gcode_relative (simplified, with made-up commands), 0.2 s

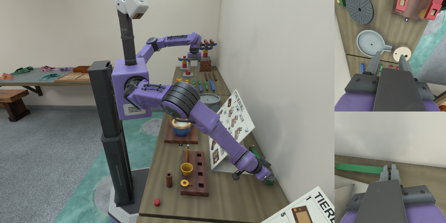R 590 -524 824, 76 2 -66, 2 -100 0, 10. L 500 263 1081, 0 0 -100, -97 25 0, 54. Base. Camera 93 -964 1434, 14 87 -47, 98 -18 -4

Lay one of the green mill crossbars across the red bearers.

T1 G91 G1 X-15.4 Y-17.0 Z-0.2 A0.2 B-0.2 C-2.4 S0.0
